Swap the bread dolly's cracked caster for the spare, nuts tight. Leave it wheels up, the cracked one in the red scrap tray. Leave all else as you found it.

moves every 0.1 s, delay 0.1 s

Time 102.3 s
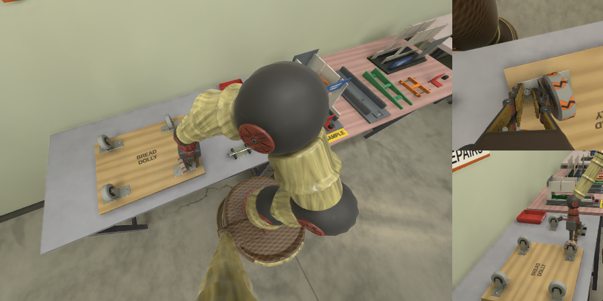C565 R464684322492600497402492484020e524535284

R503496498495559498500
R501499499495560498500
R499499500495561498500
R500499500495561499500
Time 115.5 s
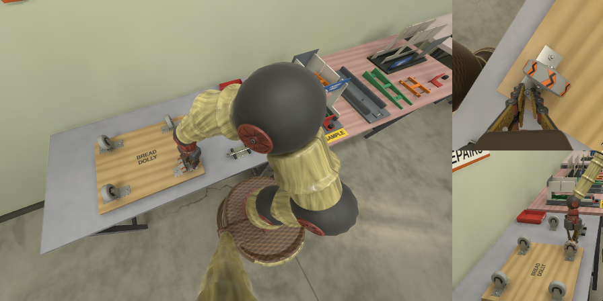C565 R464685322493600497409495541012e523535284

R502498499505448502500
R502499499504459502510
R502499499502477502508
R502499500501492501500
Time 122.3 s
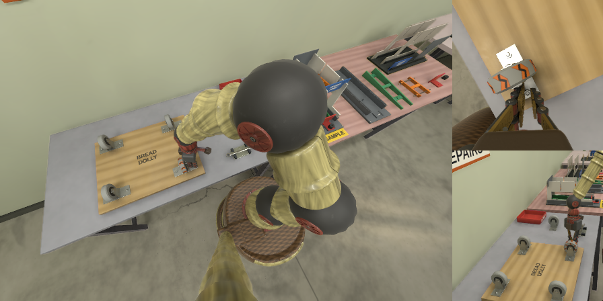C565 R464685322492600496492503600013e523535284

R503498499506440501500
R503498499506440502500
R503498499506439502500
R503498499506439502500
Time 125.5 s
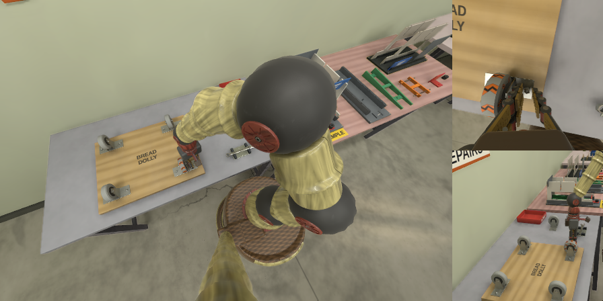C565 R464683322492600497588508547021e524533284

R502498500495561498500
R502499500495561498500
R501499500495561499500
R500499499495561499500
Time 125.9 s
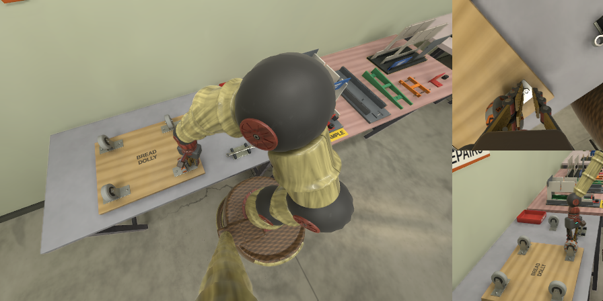C565 R464683322493600497592505462021e523532284

R500498498495561499500
R500498498495560499500
R501498499495559499500
R501499499495554499500
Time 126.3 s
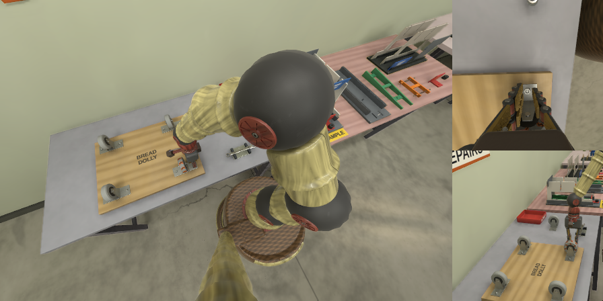C565 R464683322492600497530499405021e523532284

R501499499496545499500
R501498499498527499500
hold
hold
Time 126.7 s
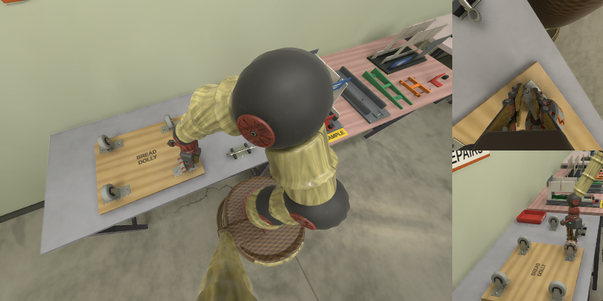C565 R464683322492600497477495403021e522532285

hold
R501503500500495500500
R501507501501491500479
R501506501
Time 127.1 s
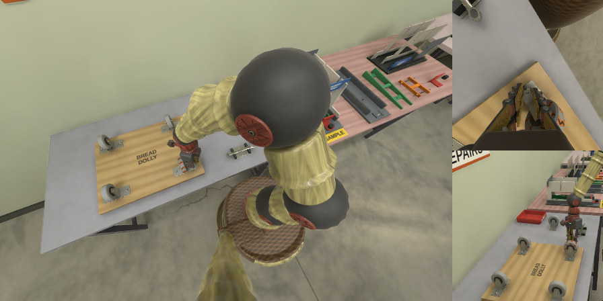C565 R464684322493600497481495402021e522532285

hold
R502499499500500501500
hold
hold
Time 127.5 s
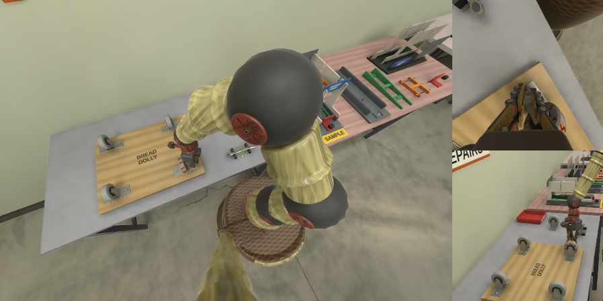C565 R464685322492600497485496401014e521533286

hold
hold
R502498500500497500500
R502498500501483500500
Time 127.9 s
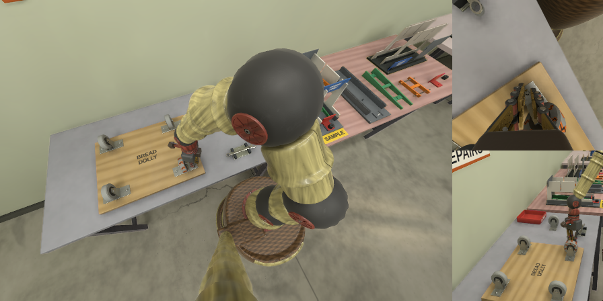C565 R464685322492600497485496401013e521533286

R502498500503466500500
R502498500505452501500
R502498500506443502500
R502498500506439503500
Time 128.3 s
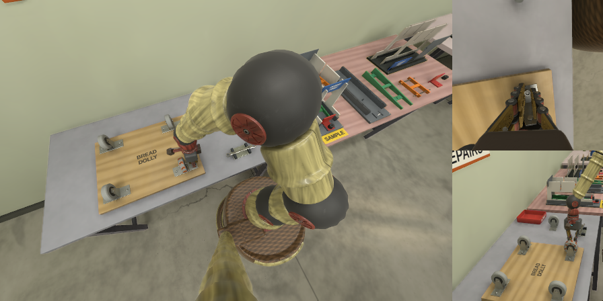C565 R464685322493600496537499407012e521533286

R502498500506439503500
R502498500506439503500
R502498500506438502500
R502498500506438502500
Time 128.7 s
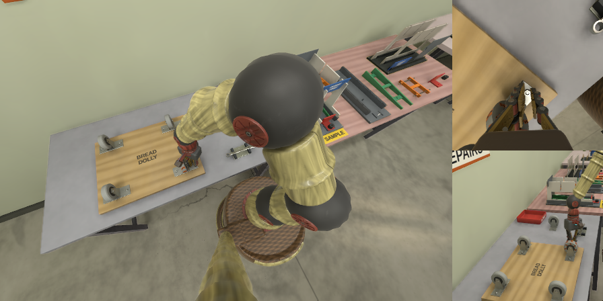C565 R464685322493600496595506469012e521533286

R502498500506439503500
R502498500506439503500
R502498500506438502500
R502498500506438502500
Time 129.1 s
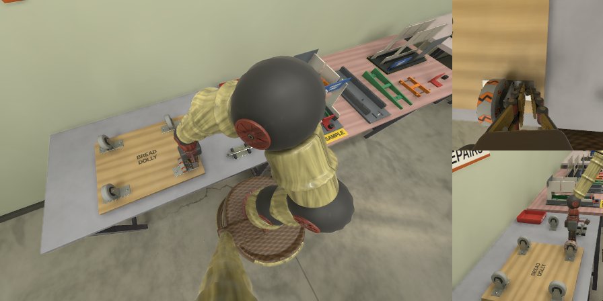C565 R464685322492600496584508553012e522534285

R502497500506439502500
R502497499506439502500
R502496499506440502500
R502495499506446502500
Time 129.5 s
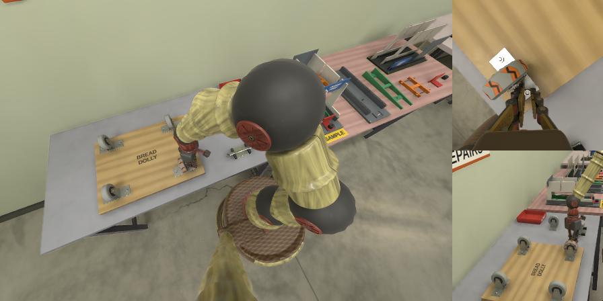C565 R464685322493600495513506599012e523535285

R502494499506455503500
R502494499504473502500
R502494499502489501500
hold
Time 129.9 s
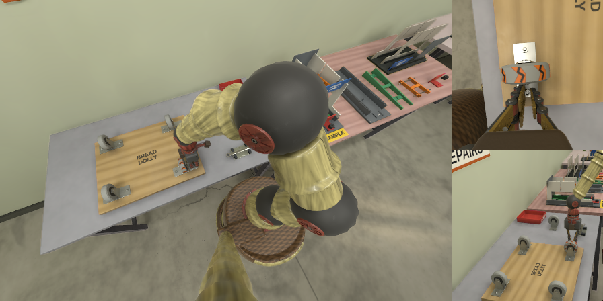C565 R464685322493600496462501592012e523535284

hold
R502496499502484501500
R502497499503466502500
R502498499505452502500
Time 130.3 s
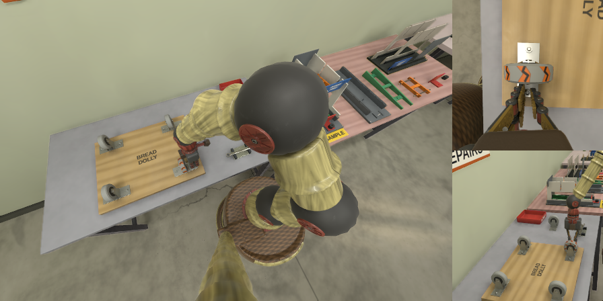C565 R464685322493600496448499585012e523535284

R503498499506444502500
R503498499506439502500
R503498500505440502500
R503498500505447502500
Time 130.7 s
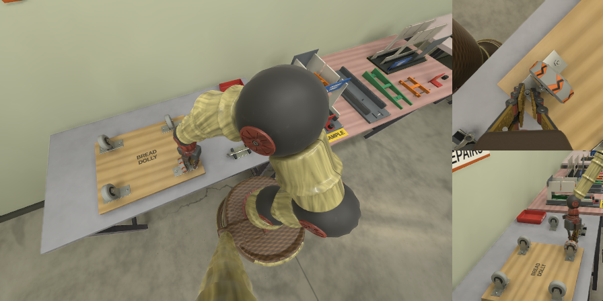C565 R464685322493600496403494522012e524535284

R503498500504457502510
R503498500503474502509
hold
hold
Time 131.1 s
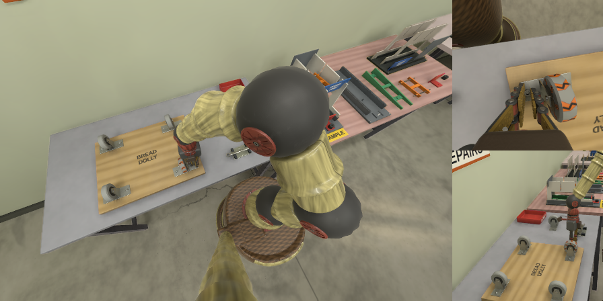C565 R464685322493600496404492472013e524536284

hold
hold
R501497499
R501493499500504500500
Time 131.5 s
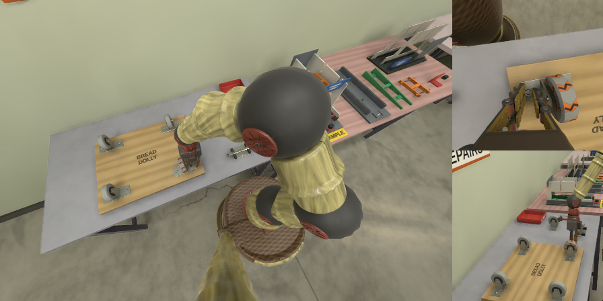C565 R464685322492600496405491472020e524536284

R502490499499512499500
R502489500498531499500
R503489499496550498500
R504490499495560498500
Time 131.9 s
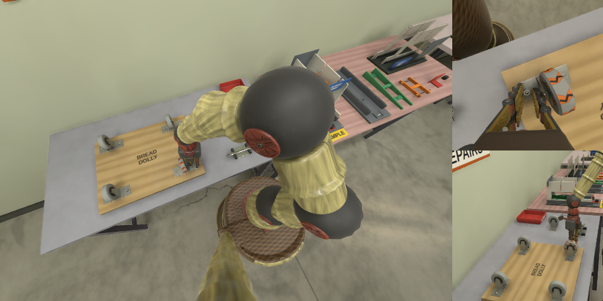C565 R464684322492600497400492501021e526535282

R502496499495561498500
R500500500495561498500
R499500500495561498500
R501499500495561498500
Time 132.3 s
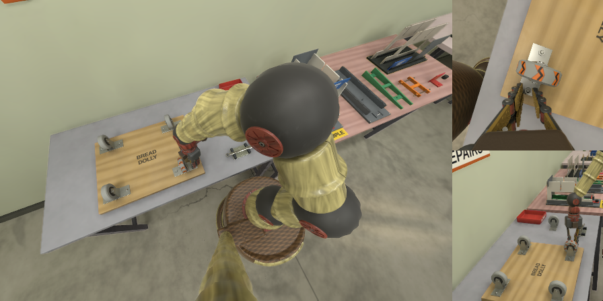C565 R464682322492600497438498578021e525534283

R503498500495561499500
R504498500495561499500
R503498499495561499500
R501498499495561498500
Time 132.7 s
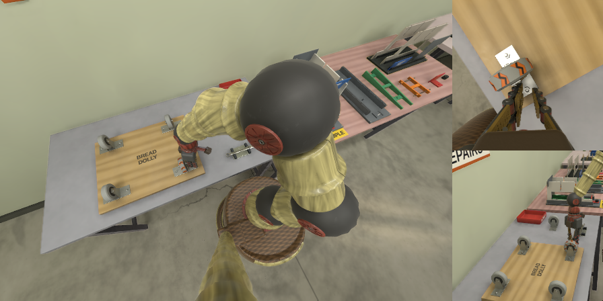C565 R464682322492600497520504598021e525534283

R500499499494561498500
R500499499494561499500
R501499499495561499500
R502498499495560499500
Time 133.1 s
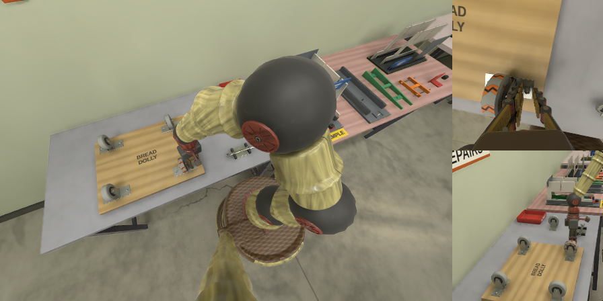C565 R464682322492600497588508546021e524533284

R502498499495560498500
R502498500495561498500
R501499500495561499500
R500499499495561499500
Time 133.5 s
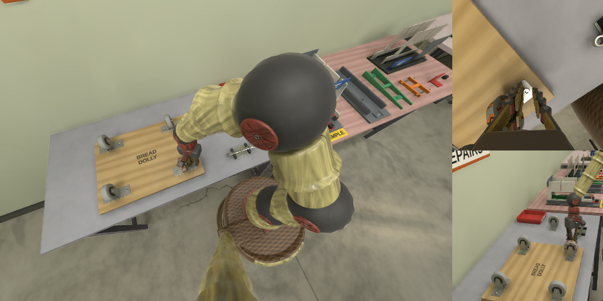C565 R464682322493600497592506462021e523532284

R500498499495561499500
R500498499495561498500
R501498499495559498500
R501498499496553499500
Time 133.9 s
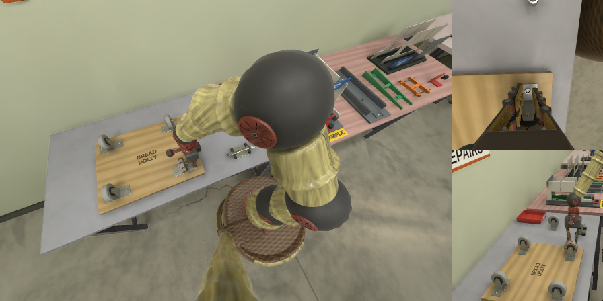C565 R464682322492600497530499404021e523532284

R501499499496545499500
R501499499498527500500
R501498499499510500500
hold
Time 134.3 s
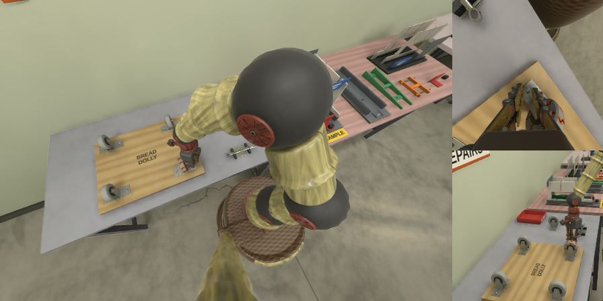C565 R464683322492600497478495403021e522532285

hold
R502503500500504500500
R502507500500508500479
R502506500500507500500
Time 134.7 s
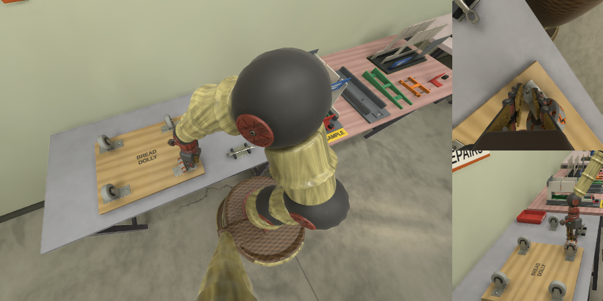C565 R464684322492600497474495404021e522532285

hold
R501499499
hold
hold
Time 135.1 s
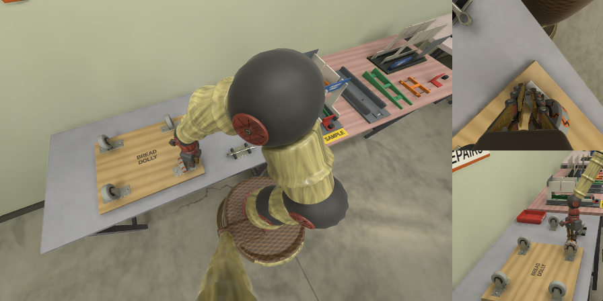C565 R464685322492600497469495405014e521532286

hold
hold
R502498500500496500500
R502498500502475500500
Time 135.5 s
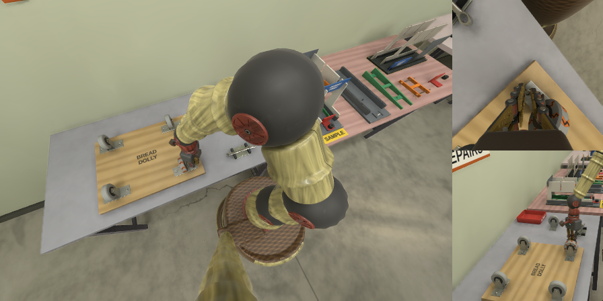C565 R464685322492600497470495405013e521532286

R502498500504453501500
R502498500506442502500
R502498500506439502500
R502497500506438502500
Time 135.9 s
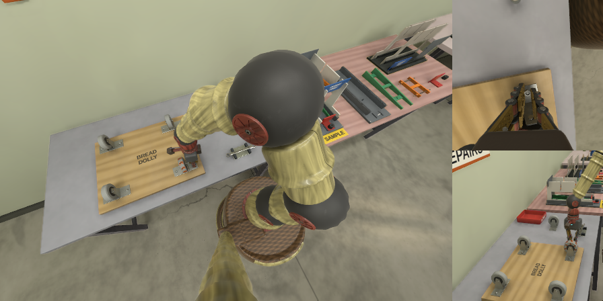C565 R464685322492600496534499406013e521533286

R502497500506438502500
R502495499506439502500
R502495499506443502500
R502494499504463502500
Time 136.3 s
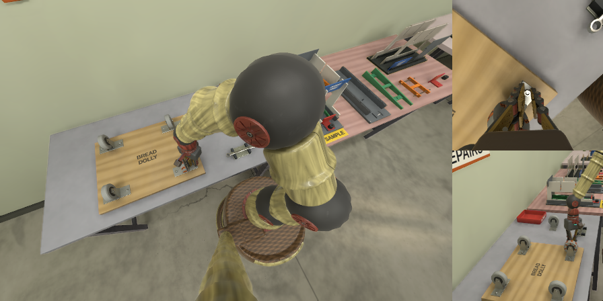C565 R464685322493600497594505465013e522533285

R502495499502485502500
hold
R502495499500499501500
hold
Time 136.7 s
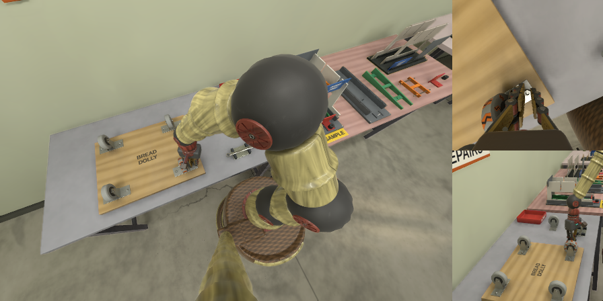C565 R464685322493600497599507487013e523533285

hold
R502496499501486501500
R502498499502470501500
R502498499504454502500
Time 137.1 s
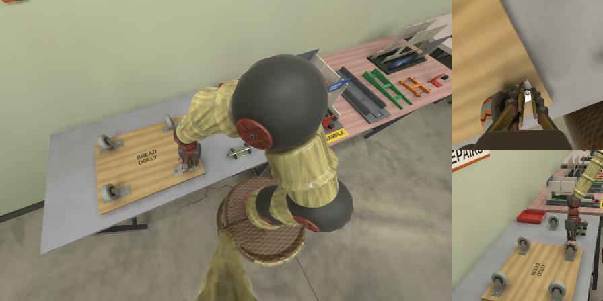C565 R464685322493600497600507501013e522533285

R502498499505445502500
R502498499505440502500
R502498499505439502500
R502499499505439502500
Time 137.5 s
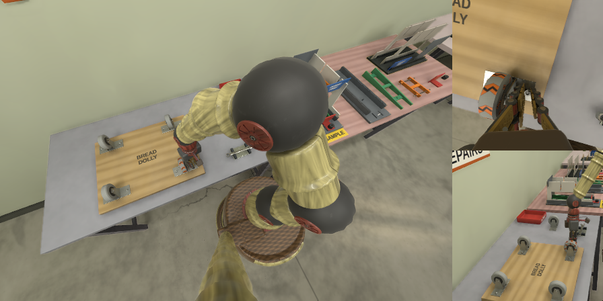C565 R464685322492600497570508571013e523534285

R502499499506439501500
R503499499506439501500
R503499499506439501500
R503499500506439501500
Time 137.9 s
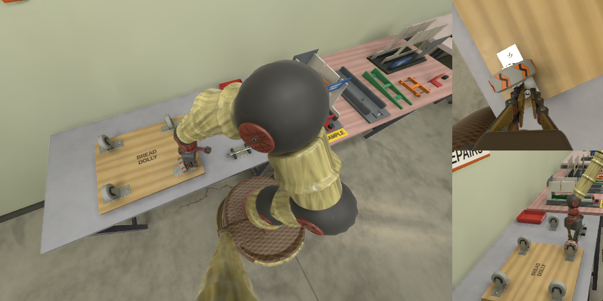C565 R464685322492600496491503600013e523534284

R503498500506439502500
R503498500506439502500
R503497500506441502500
R503496500506449502500
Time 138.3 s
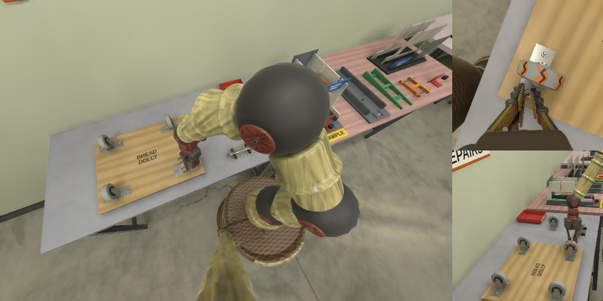C565 R464685322492600496418496557013e524535284

R503495500505460502500
R503494500503476501500
hold
hold
